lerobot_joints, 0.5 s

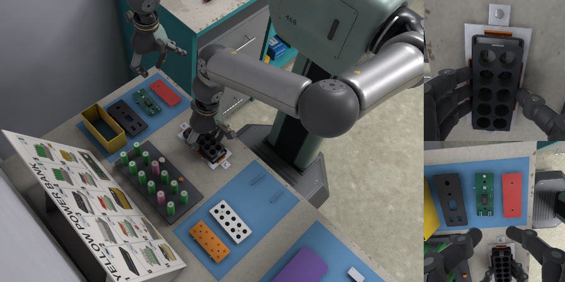R joints 137 48 -130 125 -70 22 -20, 437 -262 158, 0 1 -100, -100 0 0, 28, tips 0 -24 145, 23 99 132, 0 22 147, -23 99 132. L joints 104 2 -110 102 -69 10 9, 430 -51 33, -1 1 -100, 100 -1 -1, 49, tips 0 34 145, 23 -33 146, 0 -33 146, -23 -33 146. Torso joints 707. Base. Camera 853 336 968, -40 -34 -85, -72 69 6
{"right_j1.pos": 137.0, "right_j2.pos": 48.4, "right_j3.pos": -130.5, "right_j4.pos": 125.4, "right_j5.pos": -70.3, "right_j6.pos": 22.5, "right_j7.pos": -19.6, "right_grip.pos": 22, "right_thumb_x.pos": 0.0, "right_thumb_y.pos": -24.0, "right_thumb_z.pos": 145.0, "right_index_x.pos": 23.0, "right_index_y.pos": 99.2, "right_index_z.pos": 132.2, "right_middle_x.pos": 0.0, "right_middle_y.pos": 21.6, "right_middle_z.pos": 146.7, "right_ring_x.pos": -23.0, "right_ring_y.pos": 99.2, "right_ring_z.pos": 132.2, "left_j1.pos": 103.5, "left_j2.pos": 1.6, "left_j3.pos": -109.8, "left_j4.pos": 101.7, "left_j5.pos": -68.6, "left_j6.pos": 9.7, "left_j7.pos": 9.0, "left_grip.pos": 39, "left_thumb_x.pos": 0.0, "left_thumb_y.pos": 34.0, "left_thumb_z.pos": 144.7, "left_index_x.pos": 23.0, "left_index_y.pos": -32.8, "left_index_z.pos": 146.5, "left_middle_x.pos": 0.0, "left_middle_y.pos": -32.8, "left_middle_z.pos": 146.5, "left_ring_x.pos": -23.0, "left_ring_y.pos": -32.8, "left_ring_z.pos": 146.4, "t1.pos": 706.7, "forward.pos": 0.0, "left.pos": 0.0, "turn_left.pos": 0.0}

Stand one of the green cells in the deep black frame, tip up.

{"right_j1.pos": 136.2, "right_j2.pos": 47.4, "right_j3.pos": -129.9, "right_j4.pos": 124.9, "right_j5.pos": -69.9, "right_j6.pos": 22.5, "right_j7.pos": -18.1, "right_grip.pos": 22, "right_thumb_x.pos": 0.0, "right_thumb_y.pos": -24.0, "right_thumb_z.pos": 145.5, "right_index_x.pos": 23.0, "right_index_y.pos": 102.2, "right_index_z.pos": 129.3, "right_middle_x.pos": 0.0, "right_middle_y.pos": 22.2, "right_middle_z.pos": 146.0, "right_ring_x.pos": -23.0, "right_ring_y.pos": 102.2, "right_ring_z.pos": 129.4, "left_j1.pos": 107.9, "left_j2.pos": 7.3, "left_j3.pos": -108.7, "left_j4.pos": 106.4, "left_j5.pos": -69.8, "left_j6.pos": 12.8, "left_j7.pos": -0.6, "left_grip.pos": 54, "left_thumb_x.pos": 0.0, "left_thumb_y.pos": 45.0, "left_thumb_z.pos": 144.7, "left_index_x.pos": 23.0, "left_index_y.pos": -43.3, "left_index_z.pos": 146.5, "left_middle_x.pos": 0.0, "left_middle_y.pos": -43.3, "left_middle_z.pos": 146.4, "left_ring_x.pos": -23.0, "left_ring_y.pos": -43.3, "left_ring_z.pos": 146.4, "t1.pos": 706.7, "forward.pos": 0.0, "left.pos": 0.0, "turn_left.pos": 0.0}
